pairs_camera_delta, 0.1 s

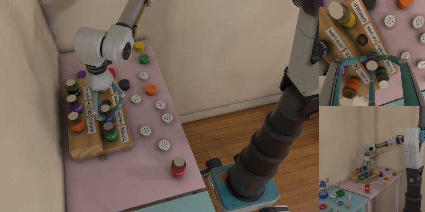R -188 20 901, -3 64 77, 71 56 -44, 37, tips 0 -24 198, 23 13 198, -21 13 198. Base. Camera 796, 0 -62 -79

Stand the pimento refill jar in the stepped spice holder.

position x=+0 y=+0 z=+1 rotation rx=-0.1 ry=+0.0 rz=+0.0 grip=+4 thumb thumb_x=+0 thumb_y=-3 thumb_z=+0 index index_x=+2 index_y=+2 index_z=+0 middle middle_x=-2 middle_y=+2 middle_z=+0 | base forward=+0 left=+0 turn_left=+0.0
